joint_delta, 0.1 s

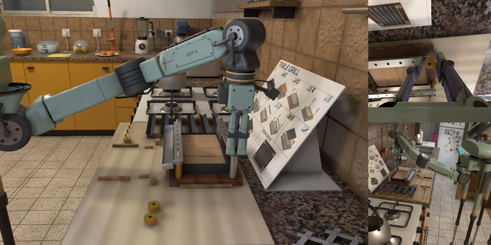R joints -7 108 76 62 -100 -111 139, 769 -263 116, 0 1 -100, -31 -95 0, 30. Torso joints 580. Base. Camera 481 -860 401, 25 91 -34, 97 -26 1

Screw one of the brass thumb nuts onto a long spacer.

R496511517500480510186503 B500500500
